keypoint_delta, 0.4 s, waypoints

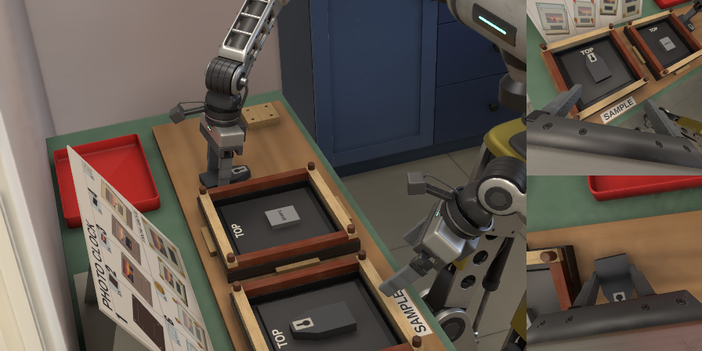R -158 922 1406, -16 98 -6, -39 -1 92, 51. L 137 813 986, -59 77 26, 41 0 91, 110. Base. Camera 955, -4 55 83, 100 8 0

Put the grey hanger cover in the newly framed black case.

R500481500496499509504499490 B500500500
